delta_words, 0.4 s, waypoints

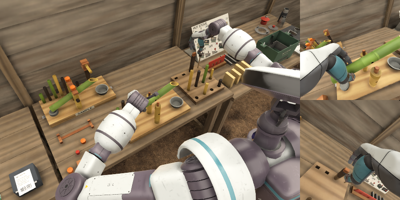R 326 966 1296, 0 100 0, -58 0 81, 45, tips 21 26 153, 30 91 155, 5 91 154. L -41 1004 819, 25 95 17, 54 0 -84, 33, tips 21 -29 153, 30 -82 155, 5 -82 154. Base. Camera 1985, 1 76 65, 100 -1 0

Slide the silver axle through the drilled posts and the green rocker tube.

R right 51 down 42 away 43 cw 2 close 1t500499500i500500500m500501500 L right 0 tipaway 0 close 15t502475493i500517495m501509497 B500500500
